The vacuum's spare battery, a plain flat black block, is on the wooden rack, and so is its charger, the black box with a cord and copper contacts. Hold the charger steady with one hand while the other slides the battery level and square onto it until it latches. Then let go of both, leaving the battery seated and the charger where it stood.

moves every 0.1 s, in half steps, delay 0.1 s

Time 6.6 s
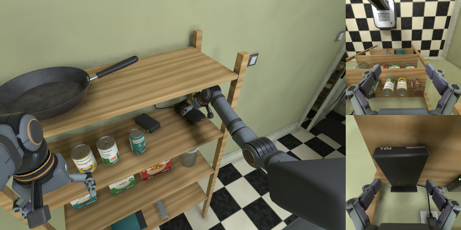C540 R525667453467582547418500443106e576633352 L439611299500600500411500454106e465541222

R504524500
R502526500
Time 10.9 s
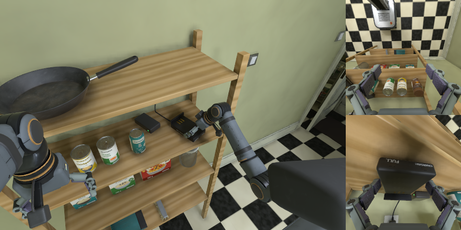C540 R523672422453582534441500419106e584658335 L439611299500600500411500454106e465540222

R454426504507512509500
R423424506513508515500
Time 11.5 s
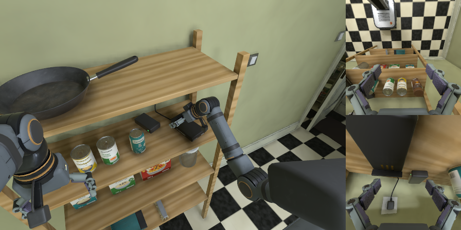C540 R507658424448573544435500424106e571653334 L439611299500600500411500454106e465540222

R377512508
R387524507509502511500
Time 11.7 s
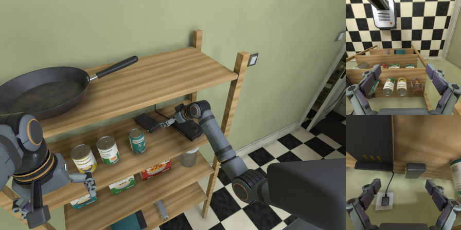C540 R496658425444567550434500425106e565652332 L439611299500600500411500454106e465540222

R407528504
R428528502
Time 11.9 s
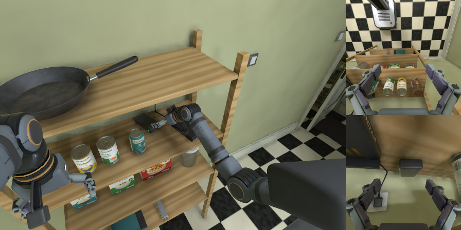C540 R483660426442563552433500426106e561649331 L439611299500600500411500454106e465540222

R458518501
R482508499
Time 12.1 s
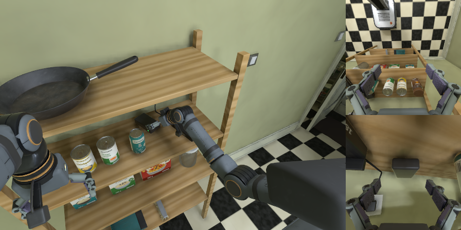C540 R477663426442562553433500426106e558645332 L439611299500600500411500454106e465540222

hold
hold
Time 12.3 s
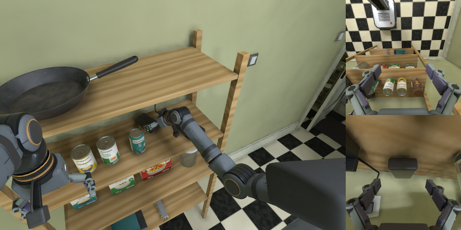C540 R475663426442562553433500426106e556644332 L439611299500600500411500454106e465540222

hold
hold
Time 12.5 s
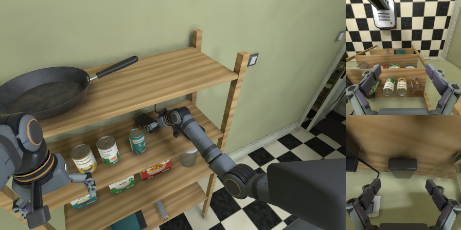C540 R475663426442562553433500426106e556644332 L439611299500600500411500454106e465540222

hold
hold
R506498502
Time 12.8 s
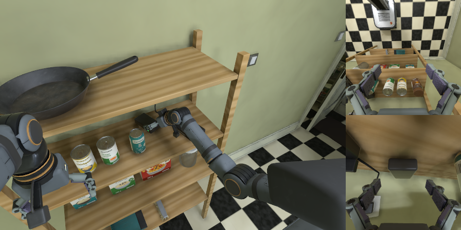C540 R475663426442562553433500426106e556644332 L439611299500600500411500454106e465541222

R506498502
hold
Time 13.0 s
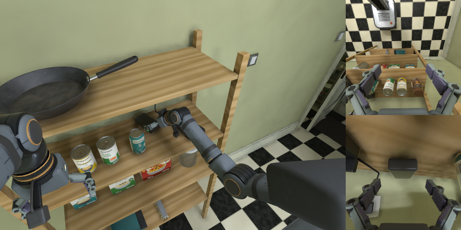C540 R475663426442562553433500426106e556644332 L439611299500600500411500454106e465541222

hold
hold
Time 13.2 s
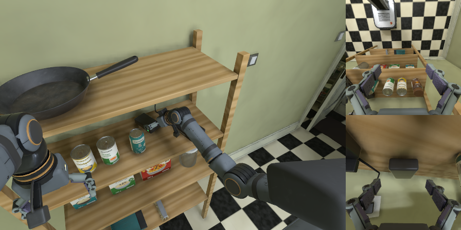C540 R475663427442562553433500426106e557644332 L439611299500600500411500454106e465540222

R498512506500500500488
R493524511
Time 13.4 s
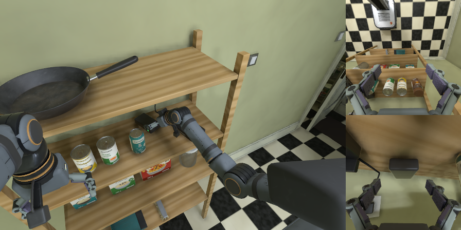C540 R475664427442562553433500426106e557644332 L439611299500600500411500454106e465540222

R491536515
R489536515
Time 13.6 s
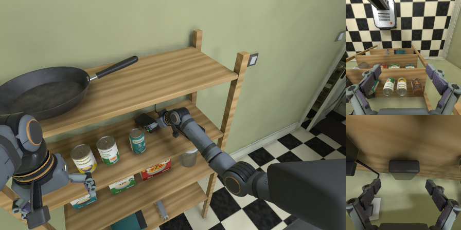C540 R474666428442562553433500426104e556643333 L439611299500600500411500454106e465540222

R489532513
R491526509
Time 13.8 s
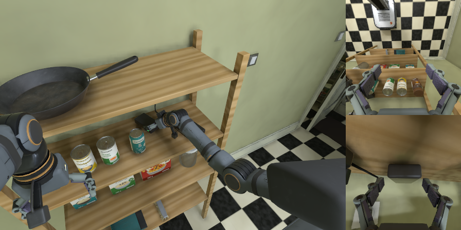C540 R473670430442562553433500426094e556641335 L439611299500600500411500454106e465540222

R498514504
R502506500
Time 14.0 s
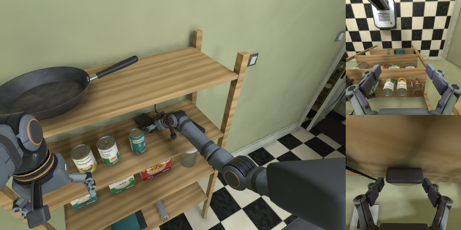C540 R472671431442562553433500426094e556639336 L439611299500600500411500454106e465540222

hold
R504498498500500502466
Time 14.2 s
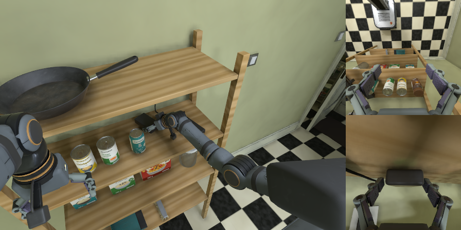C540 R472673431442562553433500426094e556638337 L439611299500600500411500454106e465541222

hold
hold
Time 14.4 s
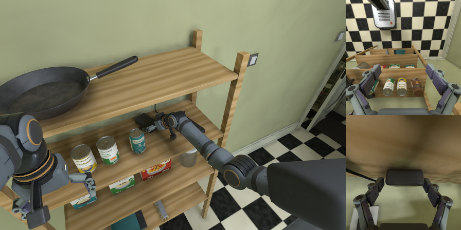C540 R472673431442562553433500426094e556638337 L439611299500600500411500454106e465541222

hold
hold
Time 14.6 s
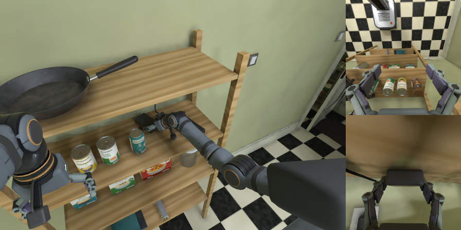C540 R472672431441562552433499426074e556638337 L439611299500600500411500454106e465541222

hold
hold
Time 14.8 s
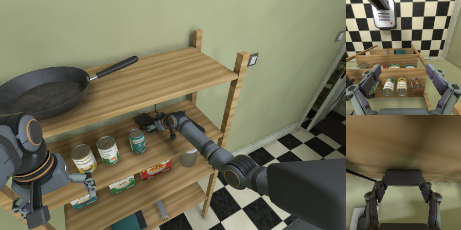C540 R472672431441562552433499426074e556638337 L439611299500600500411500454106e465541222

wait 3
R506498497
hold
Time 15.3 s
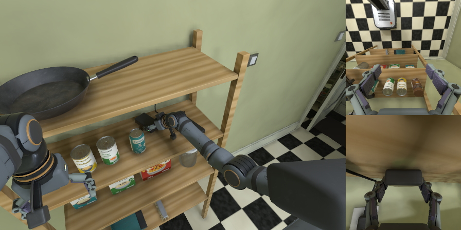C540 R472672431441562552433499426073e556638337 L439611299500600500411500454106e465540222

hold
hold
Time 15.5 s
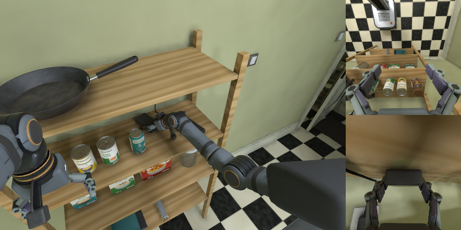C540 R472672431441562553433499426073e556639337 L439611299500600500411500454106e465540222

hold
L504500498
L504504498502496496500
L504510498506490495500
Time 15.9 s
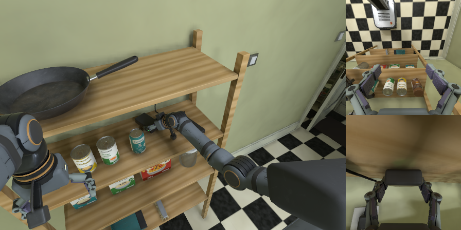C540 R472672431441562553433499426073e556639336 L439611299500600500411500454106e465540222

L506518500509486489500
L508524501511480485500
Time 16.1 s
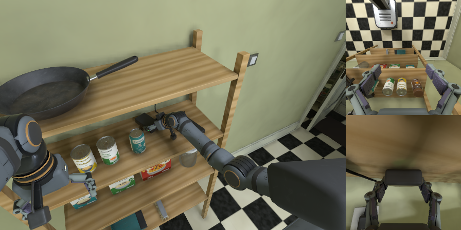C540 R472672431441562553433499426073e556639336 L439611299501600500412501453106e463542221

L512532505514476481500
L515538507516472477500
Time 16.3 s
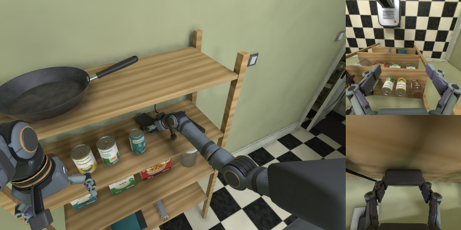C540 R472672431441562553433499426073e556639336 L439614299506600504415507448106e459545219

L521542514516468473500
L528544520517466469500
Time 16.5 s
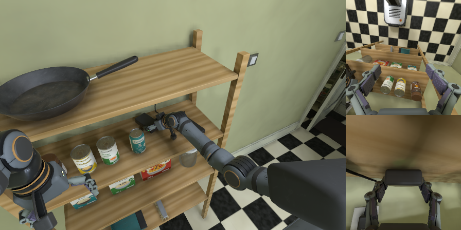C540 R472672431441561553433499426073e556639336 L440617300511599509420515442106e454551215

L536544527517464465500
L545544534517462461500
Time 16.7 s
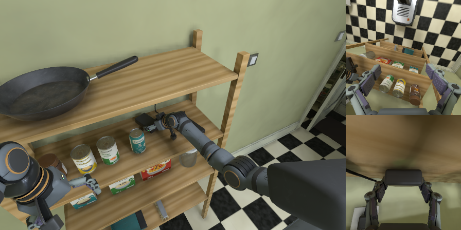C540 R472672431441561553433499426073e556639336 L442621301519597515428524435106e448560213

L553540538517462459500
L561534543516464457500
